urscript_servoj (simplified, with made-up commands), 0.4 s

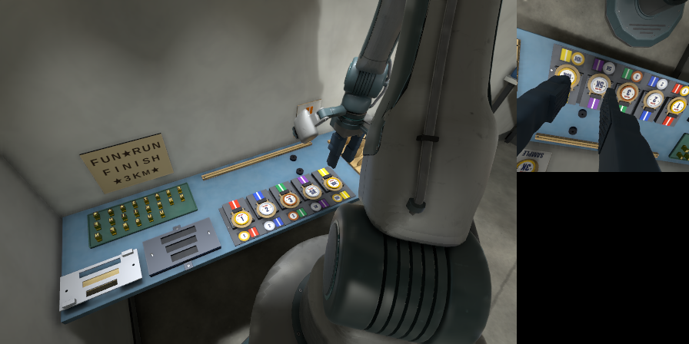R joints 54 35 122 9 27 -47, 300 -345 187, 3 9 -100, 28 96 10, 40. Torso joints 211. Base. Camera 34 182 733, 51 -46 -73, -67 -74 0
servoj([0.9491, 0.6139, 2.1211, 0.1657, 0.4697, -0.8184])
rq_move(141)
set_torso([0.211])
set_base([0.000, 0.000, 0.0000])

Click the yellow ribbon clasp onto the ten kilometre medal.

servoj([0.9518, 0.6075, 2.1293, 0.1709, 0.4762, -0.8252])
set_base([0.000, 0.000, -0.0001])
